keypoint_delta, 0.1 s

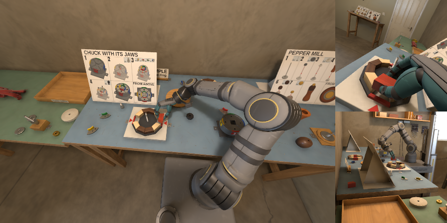R -32 502 335, -26 86 -43, -96 -23 14, 19, tips 14 23 104, 16 55 105, 3 55 105. Base. Camera 1430, 0 81 59, 100 0 0

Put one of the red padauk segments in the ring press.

R495512501489497502518504497t503526490i500483494m500490496 B500500500
